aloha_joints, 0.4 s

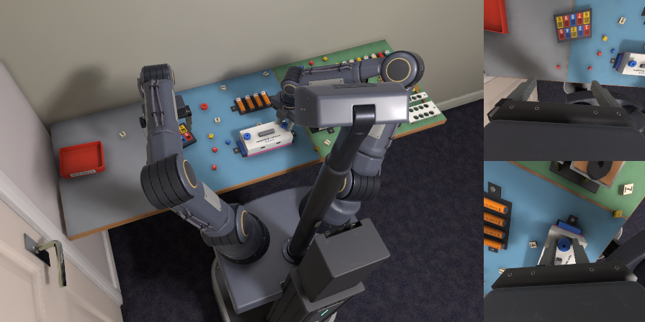R joints 13 27 37 115 -41 60 -69, 387 -133 72, 0 0 -100, -89 -46 0, 32. L joints -22 0 -15 99 -20 83 9, 369 268 237, 0 0 -100, 0 -100 0, 110. Torso joints 430. Base. Camera -326 335 1202, 47 -21 -86, -35 -94 4
[-0.376, 0.005, -0.269, 1.733, -0.348, 1.449, 0.157, 1.00, 0.220, 0.467, 0.653, 2.000, -0.714, 1.045, -1.198, 0.29, 0.430, 0.000, 0.000, 0.000]

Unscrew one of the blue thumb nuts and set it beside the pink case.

[-0.377, 0.005, -0.269, 1.732, -0.348, 1.450, 0.157, 1.00, 0.081, 0.428, 0.475, 2.001, -0.632, 0.994, -0.316, 0.29, 0.430, 0.000, 0.000, 0.000]
